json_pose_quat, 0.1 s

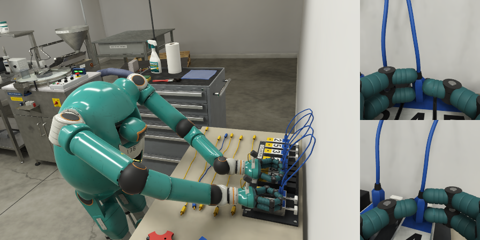R 749 -91 69, 97 24 -3, 25 -96 15, 5, tips 0 -11 129, 12 11 131, -12 11 131. L 746 59 69, 99 16 -6, 15 -98 -10, 5, tips 0 11 130, 12 -11 131, -12 -12 131. Base. Camera 762 -878 737, -37 82 -43, 92 37 -10
{"right": {"position": [0.749, -0.091, 0.069], "rotation": [0.034, -0.705, -0.140, -0.695], "gripper": 0.005, "thumb": [0.000, -0.011, 0.129], "index": [0.012, 0.011, 0.131], "middle": [-0.012, 0.011, 0.131]}, "left": {"position": [0.746, 0.059, 0.069], "rotation": [0.089, -0.728, -0.021, -0.679], "gripper": 0.005, "thumb": [0.000, 0.011, 0.130], "index": [0.012, -0.011, 0.131], "middle": [-0.012, -0.012, 0.131]}, "base": [0.000, 0.000, 0.000]}

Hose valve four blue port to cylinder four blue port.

{"right": {"position": [0.749, -0.092, 0.053], "rotation": [0.035, -0.710, -0.140, -0.689], "gripper": 0.000, "thumb": [0.000, 0.010, 0.112], "index": [0.012, -0.007, 0.119], "middle": [-0.012, -0.009, 0.118]}, "left": {"position": [0.748, 0.060, 0.054], "rotation": [0.090, -0.733, -0.022, -0.674], "gripper": 0.000, "thumb": [0.000, -0.011, 0.113], "index": [0.012, 0.007, 0.119], "middle": [-0.012, 0.009, 0.119]}}
